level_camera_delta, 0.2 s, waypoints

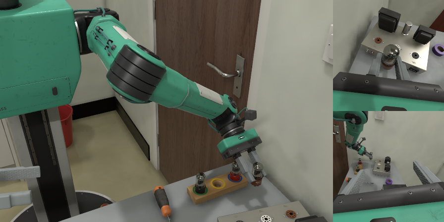R -242 421 438, 97 7 23, 24 -36 -90, 110. L 238 645 698, 40 57 -72, -87 1 -49, 30. Camera 768, 0 53 85, 100 1 0

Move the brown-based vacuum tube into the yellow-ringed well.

R500500500500500500500 L466501529500504500490
